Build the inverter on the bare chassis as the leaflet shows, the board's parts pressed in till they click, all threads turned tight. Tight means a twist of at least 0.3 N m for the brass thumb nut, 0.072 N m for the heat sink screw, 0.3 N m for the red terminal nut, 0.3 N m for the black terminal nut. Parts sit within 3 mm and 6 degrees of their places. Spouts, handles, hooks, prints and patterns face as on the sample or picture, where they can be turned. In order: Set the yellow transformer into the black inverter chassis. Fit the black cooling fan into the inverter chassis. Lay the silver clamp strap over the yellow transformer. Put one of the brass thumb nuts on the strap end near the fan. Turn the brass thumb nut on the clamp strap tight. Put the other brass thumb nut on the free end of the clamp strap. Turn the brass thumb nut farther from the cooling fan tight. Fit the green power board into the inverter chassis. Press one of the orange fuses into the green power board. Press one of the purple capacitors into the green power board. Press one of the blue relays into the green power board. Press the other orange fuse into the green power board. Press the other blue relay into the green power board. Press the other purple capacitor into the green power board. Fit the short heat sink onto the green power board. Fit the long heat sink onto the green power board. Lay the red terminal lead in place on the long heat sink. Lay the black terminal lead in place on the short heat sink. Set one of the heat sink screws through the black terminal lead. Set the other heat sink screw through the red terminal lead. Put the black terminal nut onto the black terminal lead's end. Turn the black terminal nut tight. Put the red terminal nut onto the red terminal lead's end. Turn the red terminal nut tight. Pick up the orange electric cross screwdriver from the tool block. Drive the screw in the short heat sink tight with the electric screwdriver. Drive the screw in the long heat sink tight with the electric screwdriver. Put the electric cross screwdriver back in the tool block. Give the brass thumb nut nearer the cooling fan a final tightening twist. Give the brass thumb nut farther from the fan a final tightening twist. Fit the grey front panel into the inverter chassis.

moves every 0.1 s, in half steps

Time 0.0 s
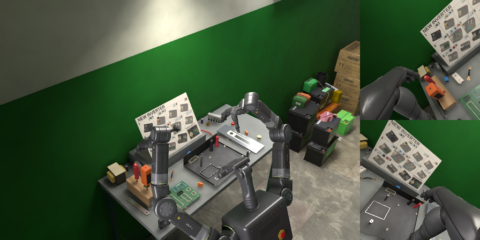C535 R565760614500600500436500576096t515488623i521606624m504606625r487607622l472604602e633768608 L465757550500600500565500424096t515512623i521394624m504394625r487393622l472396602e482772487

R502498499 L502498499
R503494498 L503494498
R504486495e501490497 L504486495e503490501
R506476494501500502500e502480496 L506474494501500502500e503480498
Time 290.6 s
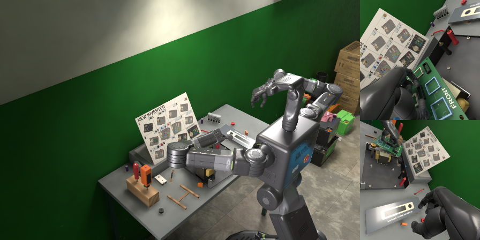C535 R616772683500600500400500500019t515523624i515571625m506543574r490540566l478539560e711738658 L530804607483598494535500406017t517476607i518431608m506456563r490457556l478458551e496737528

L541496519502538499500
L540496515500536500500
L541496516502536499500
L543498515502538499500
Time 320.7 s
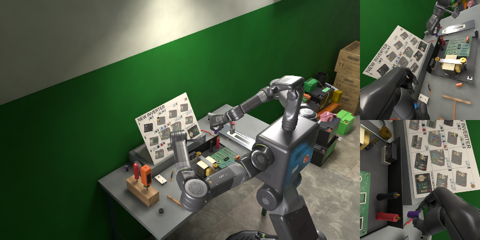C535 R552804665503588547400500507005t515531624i516558625m506545562r490543556l478542551e640740678 L501773567501600500500500400027t516482607i516424607m506457574r490460566l479461560e513734468

R502468392e438490485
R497470392e428488480
R489468393e413486468
R483492411
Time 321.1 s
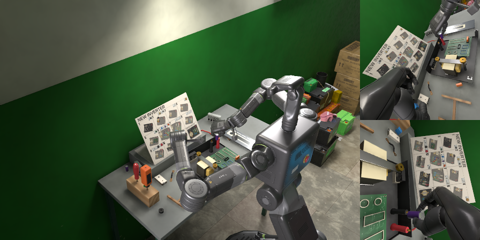C535 R551797638503588547400500507005t515531624i516558625m506545562r490543556l478542551e625737673 L501773567501600500500500400027t516482607i516424607m506457574r490460566l479461560e513734468

R486544440
R495586470
R501602490e485564488
R502590499e491550489
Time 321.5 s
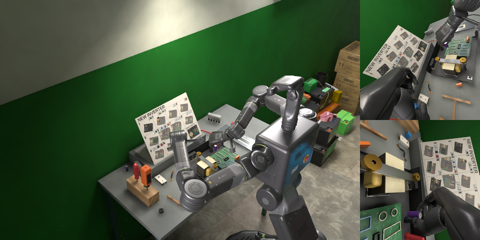C535 R549811630504588547400500508005t515531624i516558625m506545562r490543556l478542551e616748668 L501773567501600500500500400027t516482607i516424607m506457574r490460566l479461560e513734468

R503568501
R502542499
R502518499
hold
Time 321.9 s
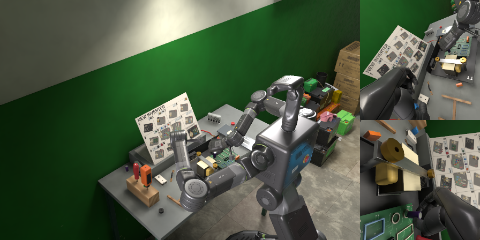C535 R549822629504588547400500508005t515531624i516558625m506545562r490543556l478542551e615754667 L501773567500600500500500400027t516482607i516424607m506457574r490460566l479461560e513734468

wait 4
R501498502
hold
R501498502
hold
hold
hold
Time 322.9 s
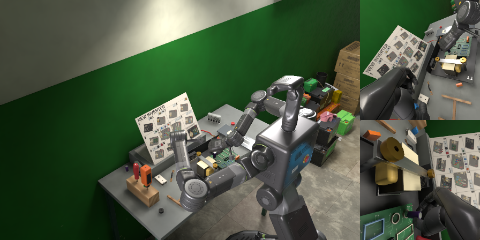C535 R549822630504588547400500508005t515531624i516558625m506545562r490543556l478542551e615754667 L501773567501600500500500400027t516482607i516424607m506457574r490460566l479461560e513734468

R501502502498498501500
R500508500499498503500
R500510500
R502510499
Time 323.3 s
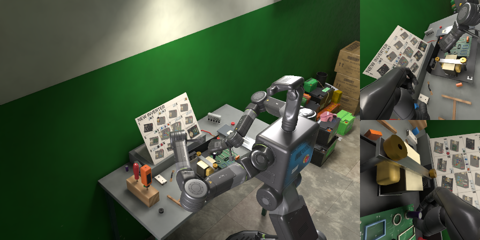C535 R548824630502588547400499507005t515531624i516558625m506545562r490543556l478542551e616755667 L501773567501600500500500400027t516482607i516424607m506457574r490460566l479461560e513734468

R503510501
R503510501
R503510501
R503498501
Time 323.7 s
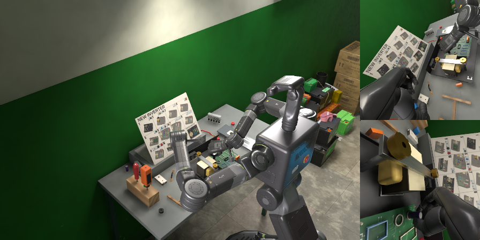C535 R548825630502588547400499507005t514531624i516558625m506545562r490543556l478542551e616756666 L501773567500600500500500400027t516482607i516424607m506457574r490460566l479461560e513734468

hold
hold
hold
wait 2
R504500500498500501500
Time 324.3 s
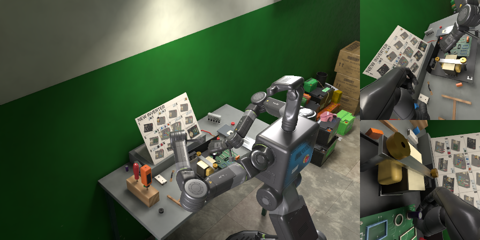C535 R548825630502588547400499507005t515531624i516558625m506545562r490543556l478542551e616756667 L501773567501600500500500400027t516482607i516424607m506457574r490460566l479461560e513734468

R506502501497500502500t504531487i506471486m500500501r500500501
R506504501495500503500t506542477i509460475
R506504501t506543476i509459473
R506504501497502499500i510458473r500500499
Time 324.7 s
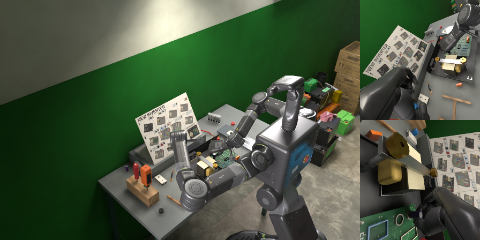C535 R549825630501589545400497507004t514533623i516559625m506545563r490543557l478542551e618757667 L501773567500600500500500400027t516482607i516424607m506457574r490460566l479461560e513734468

hold
Ri510456472m500500499
hold
R504504502
